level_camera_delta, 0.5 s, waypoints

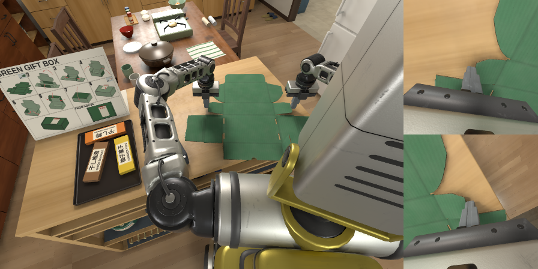R 378 634 596, 2 100 0, 100 -2 -6, 0. L -13 633 619, -1 100 0, 100 1 -6, 0. Base. Camera 662, -4 81 58, 100 5 0

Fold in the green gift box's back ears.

R496490500500499502500 L502490500500500498501 B500500500
